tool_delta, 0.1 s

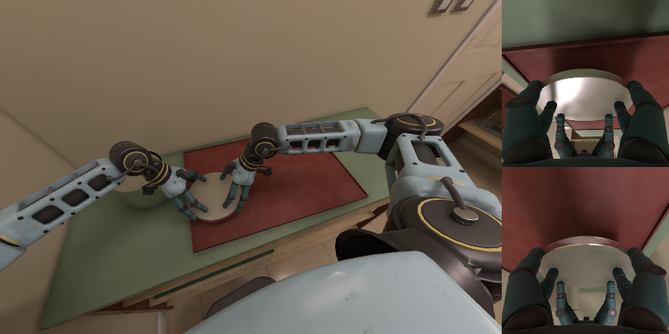R -67 485 293, -45 89 -8, 19 0 -98, 112, tips 19 -66 131, 19 68 130, -19 52 135, -19 -51 135. L -166 484 273, 44 90 9, -19 0 98, 112, tips 19 67 131, 19 -67 130, -19 -53 134, -19 54 135. Base. Camera 566, 0 78 62, 100 0 0

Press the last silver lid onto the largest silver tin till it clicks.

R453467469498498498492t499503501i500496502m500508498r500492498 L499531444499501497491t499494502i500510503m500499500r500501500 B500500500
